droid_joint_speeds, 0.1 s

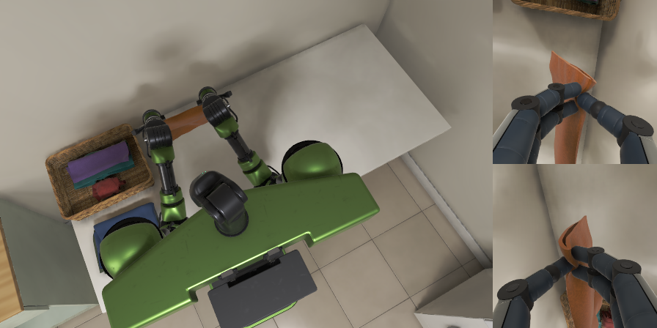R joints -17 12 122 -17 -74 -166, 605 -112 357, 37 -1 -93, -93 3 -37, 0, tips 0 -10 144, 12 4 146, -12 3 146. L joints -18 13 121 -18 -74 -165, 605 102 356, 37 1 -93, 93 3 37, 0, tips 0 11 144, 12 -1 145, -12 -2 146. Torso joints 744. Base. Camera -124 14 1560, 34 -12 -93, -42 -91 -3

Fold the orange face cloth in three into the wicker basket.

[0.00, 0.00, 0.00, 0.00, 0.00, 0.00, 1.00, 0.000, 0.000, 0.000, 0.000, 0.000, 0.000, 0.000, 0.000, 0.000, 0.00, 0.00, 0.00, 0.00, 0.00, 0.00, 1.00, 0.000, 0.000, 0.000, 0.000, 0.000, 0.000, 0.000, 0.000, 0.000, 0.000, 0.038, 0.294, 0.00]
